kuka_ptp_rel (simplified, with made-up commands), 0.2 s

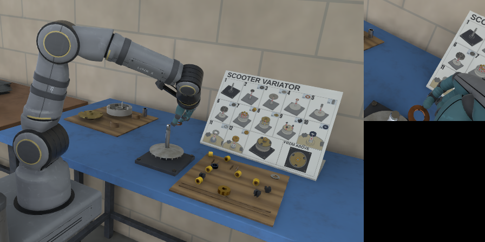R joints 74 5 20 105 44 66 -60, 380 -219 133, 3 37 -93, 100 -6 1, 13, tips 15 21 91, 15 56 92, 5 38 53. Torso joints 443. Base. Camera -437 -614 456, 86 40 -32, 45 -89 9

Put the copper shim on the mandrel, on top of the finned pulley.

PTP_REL {A1 -0.31, A2 -1.17, A3 -0.02, A4 1.95, A5 0.60, A6 0.32, A7 -1.49}
GRIP(0.0)
